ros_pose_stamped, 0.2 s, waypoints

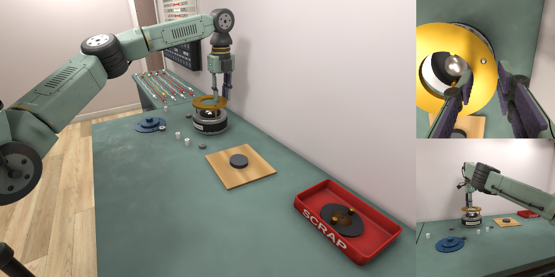R 862 29 128, 0 0 -100, 95 -30 0, 31. Base. Camera 319 -465 403, 58 61 -54, 71 -70 -4
pose: {position: {x: 0.8623, y: 0.0294, z: 0.1277}, orientation: {x: -0.806, y: -0.592, z: 0.000, w: 0.001}}
gripper: {position: 0.0312}
base: {forward: 0.0000, left: 0.0000, turn_left: 0.000}

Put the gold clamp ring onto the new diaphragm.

pose: {position: {x: 0.8617, y: 0.0296, z: 0.1181}, orientation: {x: -0.801, y: -0.599, z: 0.001, w: 0.001}}
gripper: {position: 0.0199}
base: {forward: -0.0001, left: 0.0000, turn_left: 0.001}
